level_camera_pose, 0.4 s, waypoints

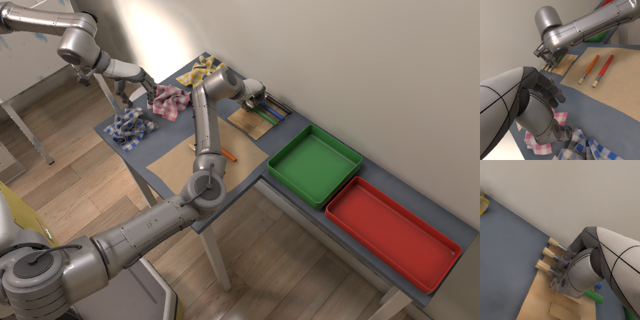R -28 945 865, 4 100 4, 74 -6 67, 8, tips 16 33 134, 17 68 136, 7 47 81, -11 44 71. L -366 815 785, 3 99 -11, -97 0 -24, 44, tips 14 -21 134, 25 -81 136, 6 -81 136, -11 -81 131. Base. Camera 968, -6 83 56, 100 7 0
R493736466504600504574494567008t500500500i500500500m500500500r500500500 L409704446503599489403500476044t500500500i500500500m500500500r500500500 B500500500

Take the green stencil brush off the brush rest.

R493737466504600504574494567000t501505500i500495500 Lr500499500
